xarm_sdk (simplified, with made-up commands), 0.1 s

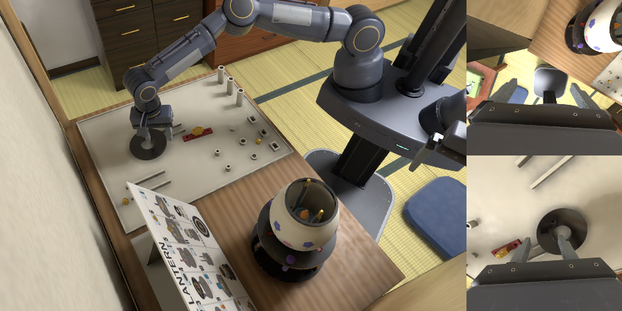R 519 -565 53, -9 4 -100, 60 -80 -8, 56. L 430 117 339, 0 0 -100, 0 -100 0, 110. Base. Camera 954 -69 861, -51 -28 -81, -55 83 7
right.set_servo_cartesian([519.1, -565.1, 52.7, -175.2, 3.0, 37.1])
right.set_gripper_position(432)
left.set_servo_cartesian([430.1, 116.6, 339.1, -180.0, 0.1, -0.1])
left.set_gripper_position(850)
base.move(0.0, 0.0, 0.0)

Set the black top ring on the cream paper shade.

right.set_servo_cartesian([518.8, -564.4, 36.6, -174.6, 2.9, 37.2])
left.set_servo_cartesian([430.1, 116.6, 339.1, -180.0, 0.0, -0.1])
